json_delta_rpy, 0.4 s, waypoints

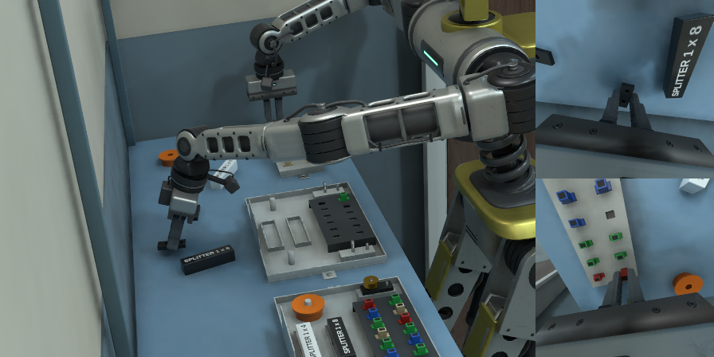R 338 -483 51, 0 0 -100, 100 0 0, 12. L 608 -62 31, 34 -5 -94, 14 99 0, 19. Base. Camera 579 1427 897, -10 -88 -46, -98 16 -10

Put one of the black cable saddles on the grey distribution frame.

{"right": {"position": {"x": -8.2, "y": 91.7, "z": 34.7}, "rotation": {"roll": 0.1, "pitch": 0.1, "yaw": 0.0}, "grip": 0.07}, "left": {"position": {"x": -75.3, "y": 28.9, "z": 58.8}, "rotation": {"roll": 0.2, "pitch": 0.3, "yaw": 1.4}, "grip": 0.12}, "base": {"forward": -0.1, "left": 0.0, "turn_left": 0.0}}
